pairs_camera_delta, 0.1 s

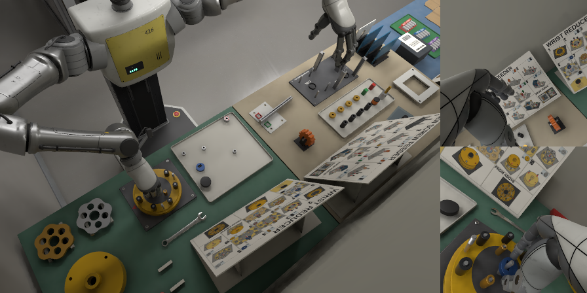R -223 141 999, -4 47 88, 57 73 -36, 16, tips 15 27 134, 17 72 136, 7 47 74, -11 44 66. L 308 -286 865, -4 46 89, -60 -72 35, 104, tips 9 10 133, 25 -112 135, 7 -113 135, -11 -113 131. Base. Camera 1025, 4 -46 -88

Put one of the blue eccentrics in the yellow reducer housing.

R: position x=+0 y=+2 z=+5 rotation rx=+0.0 ry=+0.0 rz=+0.0 grip=-15 thumb thumb_x=+1 thumb_y=+6 thumb_z=-1 index index_x=+1 index_y=-6 index_z=-1 middle middle_x=+0 middle_y=+0 middle_z=+0 ring ring_x=+0 ring_y=+0 ring_z=+0 | L: position x=+0 y=+0 z=+0 rotation rx=+0.0 ry=-0.1 rz=+0.0 | base forward=+0 left=+0 turn_left=+0.0
